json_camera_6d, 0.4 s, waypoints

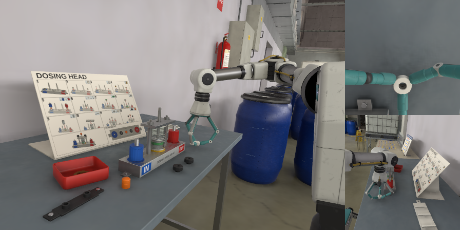R 99 141 957, -9 98 19, 52 21 -83, 21, tips 0 -17 167, 14 9 167, -15 9 167. Base. Camera 308, 9 -98 -19
{"arm": {"position": [0.099, 0.141, 0.957], "rotation": [0.850, -0.029, 0.527, 0.520, 0.209, -0.828], "gripper": 0.021, "thumb": [0.000, -0.017, 0.167], "index": [0.014, 0.009, 0.167], "middle": [-0.015, 0.009, 0.167]}, "base": [0.000, 0.000, 0.000]}

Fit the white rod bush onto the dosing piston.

{"arm": {"position": [0.046, 0.012, 0.868], "rotation": [0.941, 0.019, 0.337, 0.325, 0.210, -0.922], "gripper": 0.006, "thumb": [0.000, -0.012, 0.165], "index": [0.009, 0.006, 0.165], "middle": [-0.009, 0.005, 0.164]}, "base": [0.000, 0.000, 0.000]}
